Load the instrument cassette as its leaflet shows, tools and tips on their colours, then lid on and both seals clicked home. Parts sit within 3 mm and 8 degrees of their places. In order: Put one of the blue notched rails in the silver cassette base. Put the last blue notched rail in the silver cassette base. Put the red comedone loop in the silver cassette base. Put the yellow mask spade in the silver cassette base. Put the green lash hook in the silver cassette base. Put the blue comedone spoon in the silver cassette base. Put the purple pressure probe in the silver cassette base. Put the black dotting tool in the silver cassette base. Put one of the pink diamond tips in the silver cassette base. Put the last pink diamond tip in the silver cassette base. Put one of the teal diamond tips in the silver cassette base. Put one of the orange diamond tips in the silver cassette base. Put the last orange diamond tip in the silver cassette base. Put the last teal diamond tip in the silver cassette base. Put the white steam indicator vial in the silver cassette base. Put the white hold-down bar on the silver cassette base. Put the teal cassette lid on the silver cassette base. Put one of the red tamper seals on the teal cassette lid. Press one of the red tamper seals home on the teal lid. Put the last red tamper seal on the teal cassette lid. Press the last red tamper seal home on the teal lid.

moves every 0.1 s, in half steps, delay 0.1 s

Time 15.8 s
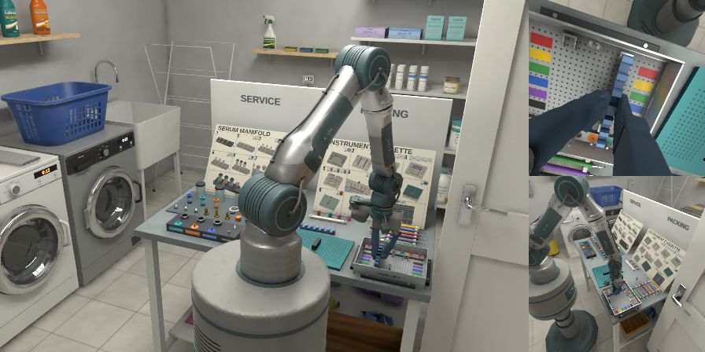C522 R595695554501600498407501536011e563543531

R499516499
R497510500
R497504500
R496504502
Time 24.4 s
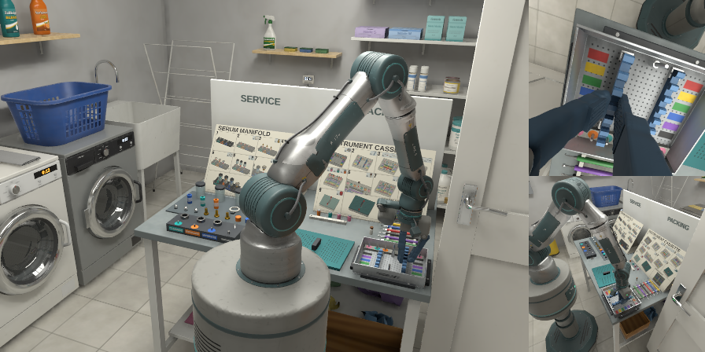C522 R613693547499600500406499535011e572546524

R497522497497500494500
R497520497497502494500
R497514497
R499510499
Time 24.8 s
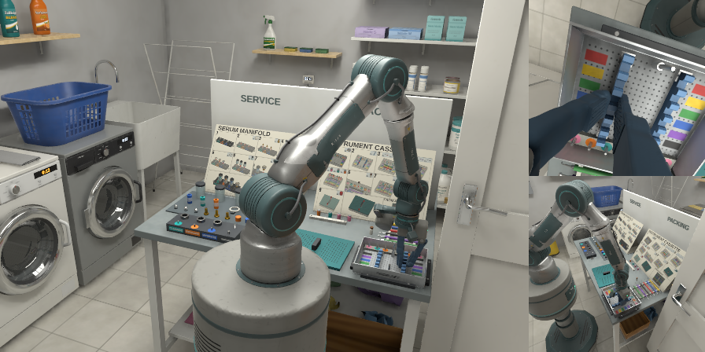C522 R613697546503600497407503536011e573548526

R499506501
hold
R497502500504500504500
R499502499506500508500
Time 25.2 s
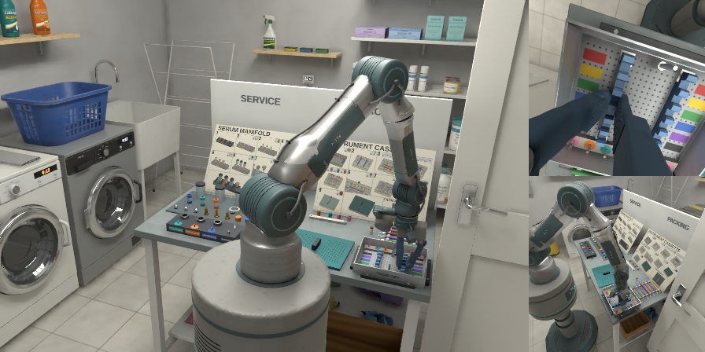C522 R613698547502600497407503536011e573549527

R500504497506500508500
R499506499505500507500
R499506499503500506500
hold
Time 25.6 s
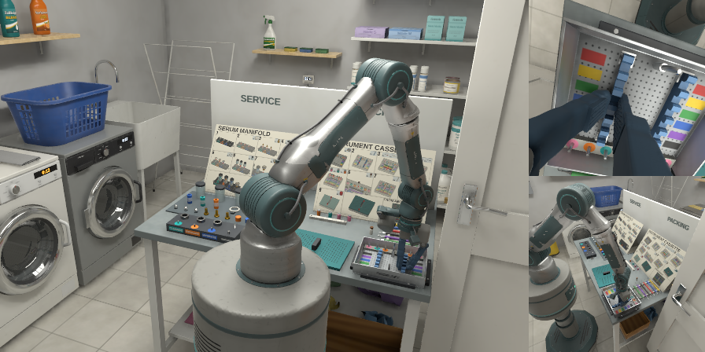C522 R613699546496600501407496536011e576550525

hold
R499502499499500499505
hold
hold
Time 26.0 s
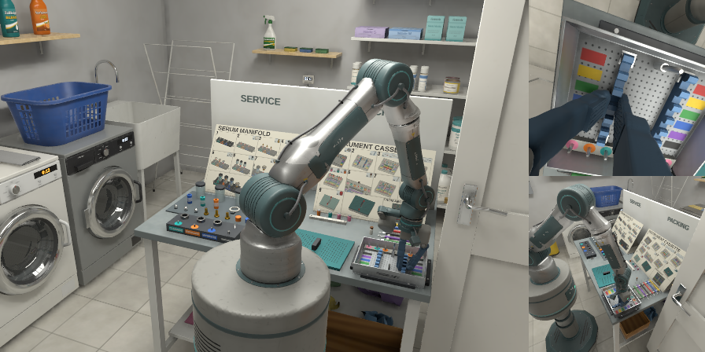C522 R613699546496600501407496536016e576551525

hold
R499498499
R497486500
R496472502
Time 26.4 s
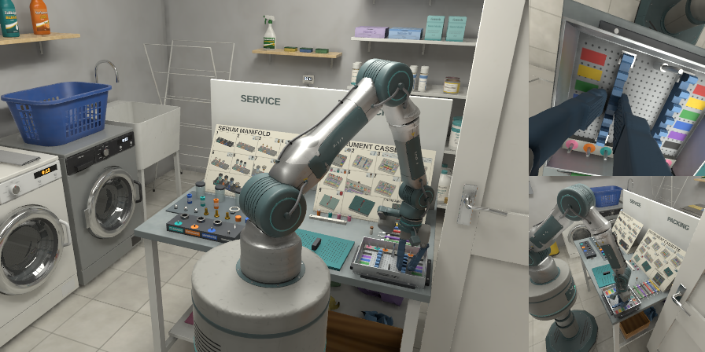C522 R613699546496600501407496536016e576551525

R497472500
R499476501500498500500
R501468514501488501500
R504454531500474500500
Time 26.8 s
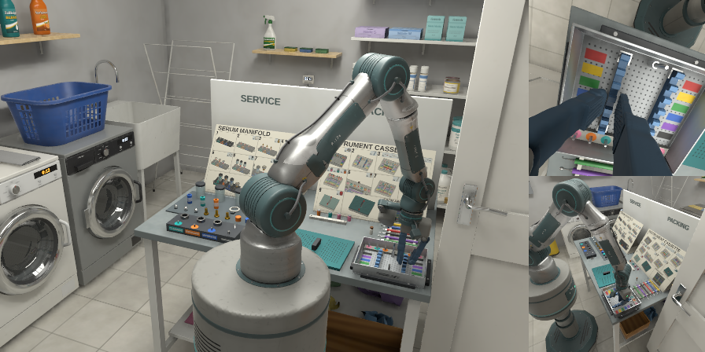C522 R613693547496600501406496534016e573547524

R510460558500452500500
R513476581500432500500
R516492593499424501500
R517498594500422500500
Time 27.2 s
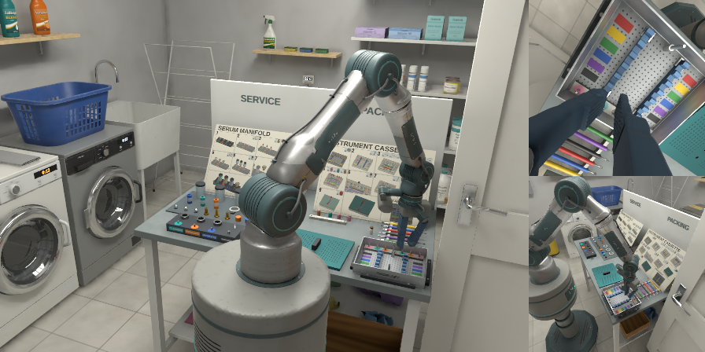C522 R615686561496600499400496496016e569546528

R517500594500422500500
R516500593500424500500
R517502594501424501500
R517504594501424501500
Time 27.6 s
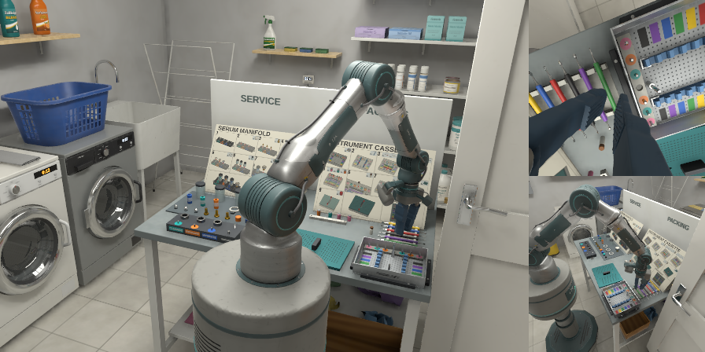C522 R620686581496600496419494442016e570554539

R517510588501426499500
R514518580501432499500
R510528555501452499500
R506532529501476499500
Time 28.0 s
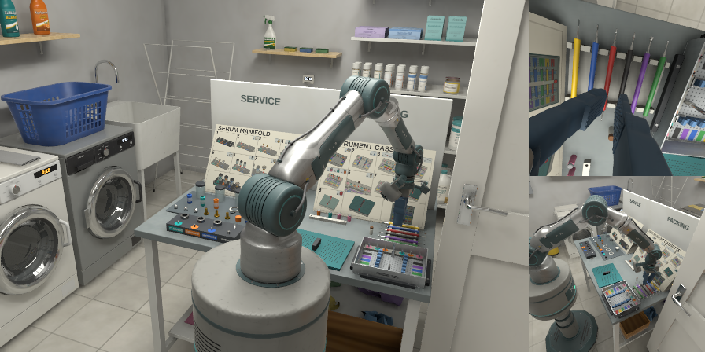C522 R623689599497600494458494409016e571565549

R502520510503492500500
R500506503503498500500
R500500497
hold
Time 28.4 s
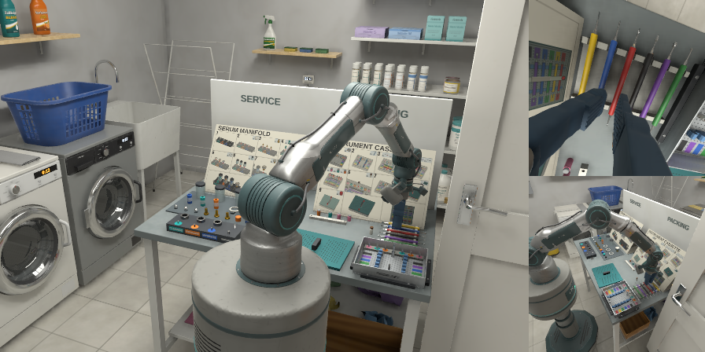C522 R624692602498600495465494407016e572570552

hold
hold
hold
R500500497
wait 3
R499500499500500500494
hold
hold
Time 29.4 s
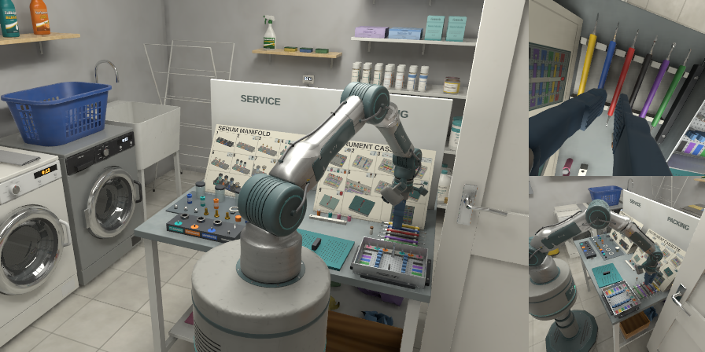C522 R624692601498600495465495407016e572569551

hold
hold
hold
R498508496
R495522493
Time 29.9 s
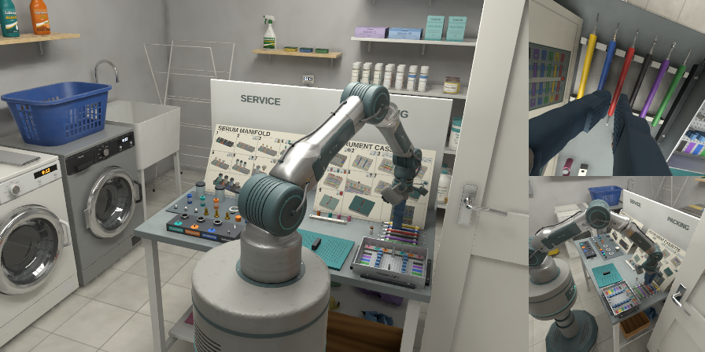C522 R624692601498600495465495407010e572569552

R495530493
R497528494
R498524496
R497520497
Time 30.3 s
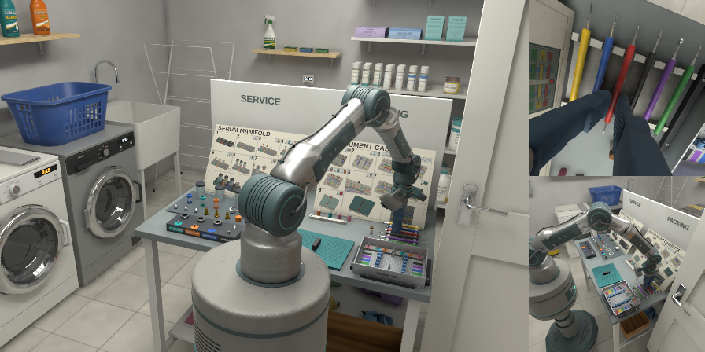C522 R624698600498600495465495407010e573572552

R499514499
hold
hold
hold
R499502499499500499497
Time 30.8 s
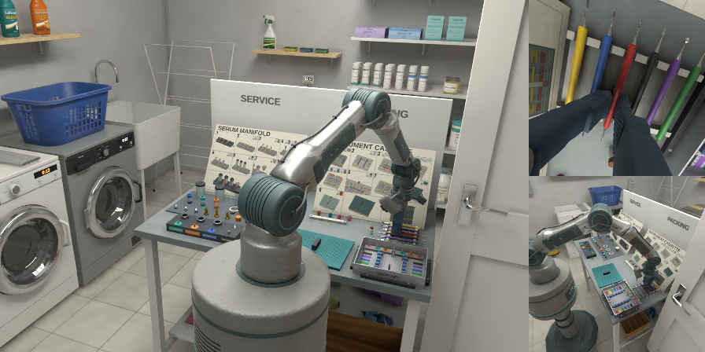C522 R624700600498600495465495407010e573573553

hold
R499502499500500500497
hold
R499498499
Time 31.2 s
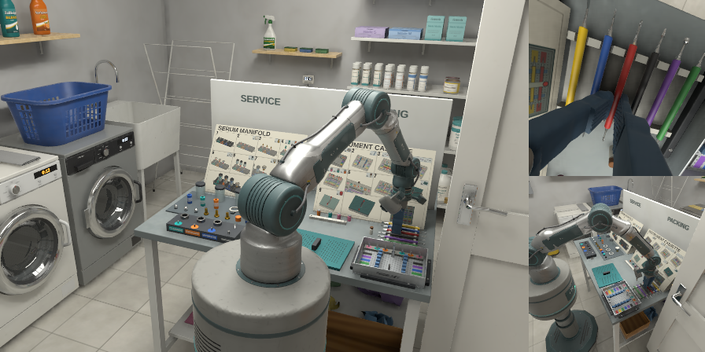C522 R624700600498600495464495407007e573573553

R499490499
R497480500
R497474500
R495464493
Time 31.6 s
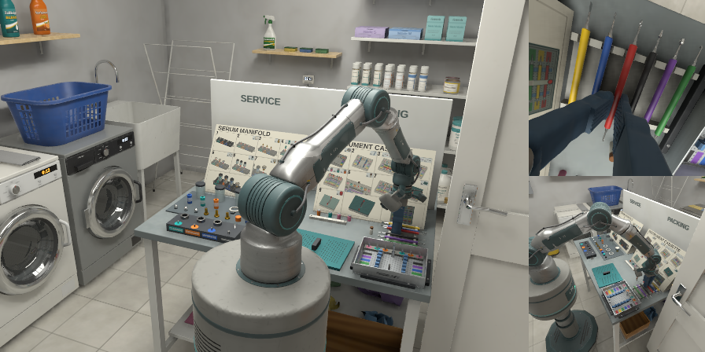C522 R624697600498600495464495407007e573572552

R492450479499500501500
R481446453495500506500
R465458420492498512500
R455474397491498513500
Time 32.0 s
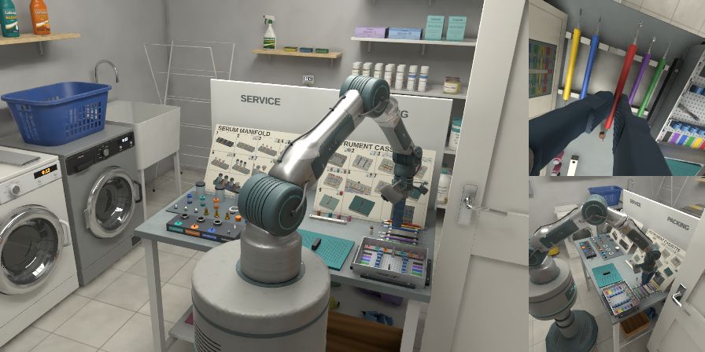C522 R621687594495600493465492407007e570564549

R450490388489498515500
R449498386487498515500
R450502385487498515500
R452500386488498513500
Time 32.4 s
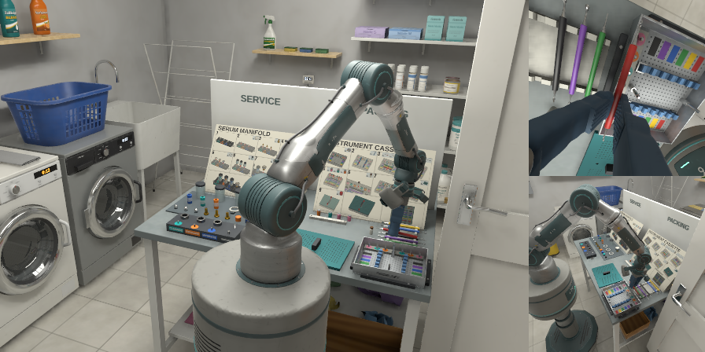C522 R610685571486598486468482407007e569553539

R450500385487500515500
R449504389487500515500
R452510395489498515500
R462516414489498512500
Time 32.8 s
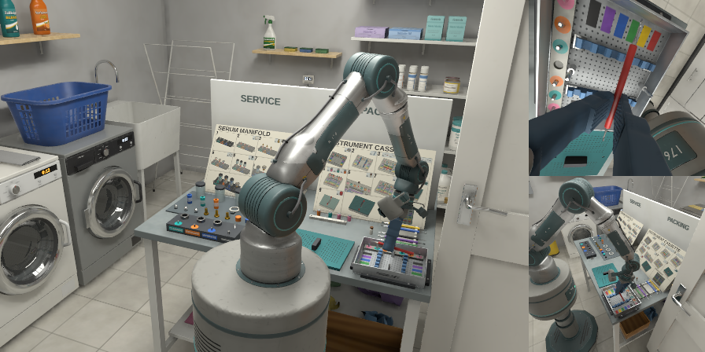C522 R600685547476595478471471409007e569548531

R476522443
R487522472496500504500
R494512489
hold
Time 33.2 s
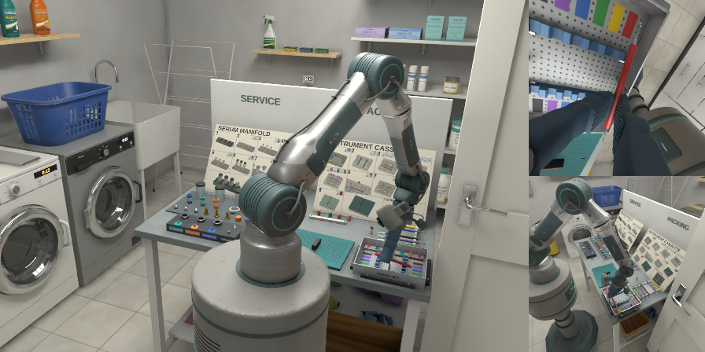C522 R596688538472593475472467410007e571547528

hold
R508504494495500490500
R522498496490500478500
R534488498489502471500
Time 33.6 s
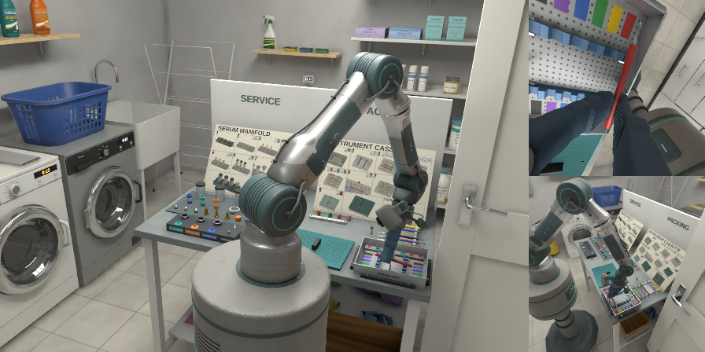C522 R597688537476593472471466411007e570547528

R534484504489502471500
R529490504489500476500
R521502503492500482500
R513512501495500487500
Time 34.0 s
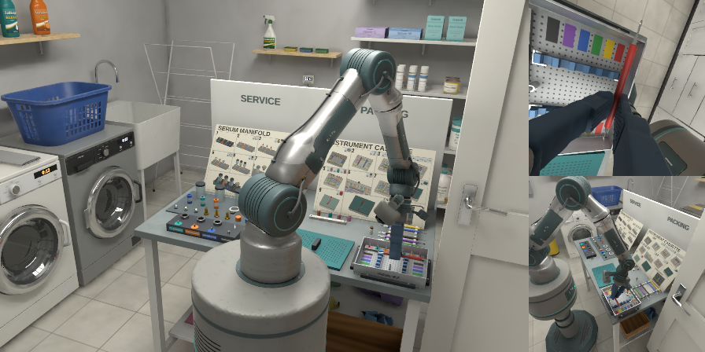C522 R604685538493593464464465414007e566545530

R503516500
hold
R499504499
hold
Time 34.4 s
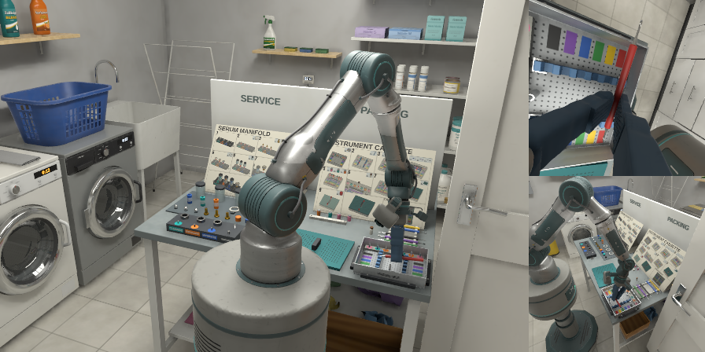C522 R605688538497593463462465414007e567547532

hold
R499500499500500500505
hold
R499496499
R497490497
R502484513503500500500
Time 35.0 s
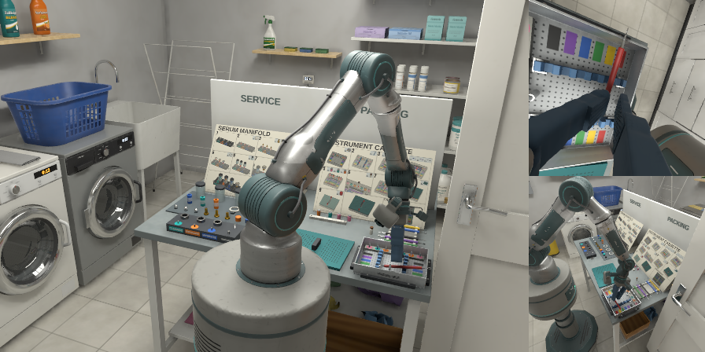C522 R605687538497593463462465414012e567546532

R515482540506500500500
R528486574510500501500
R538498599513498501503
R541508613514498499503
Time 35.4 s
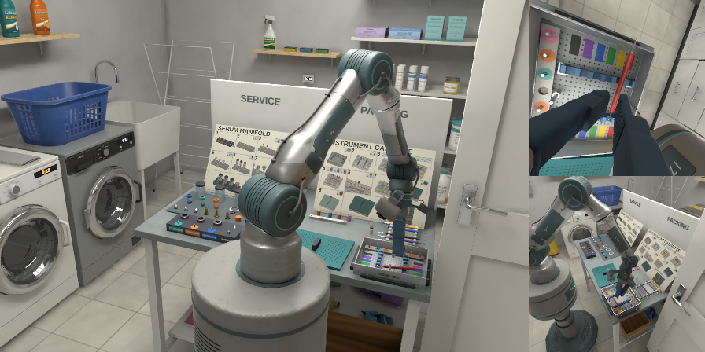C522 R609684546497594467462468413012e566546533

R544510618517498499503
R544510618517500499503
R544510618517500499503
R546512619517498499503
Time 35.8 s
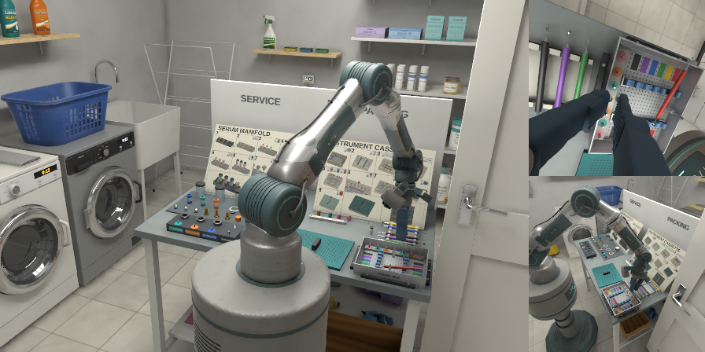C522 R618685571497597477463477410012e569555542

R546512619517498499503
R544512615517498499495
R542514611517498499500
R534518593515498498500
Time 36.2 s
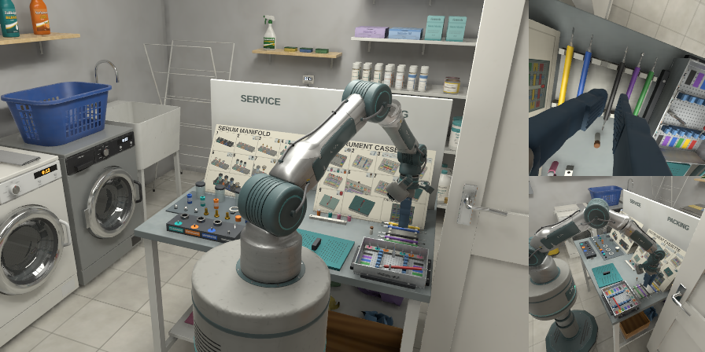C522 R628688596497599487464487408015e573569550

R523524564511500499500
R513518533507500498500
R506510511
hold
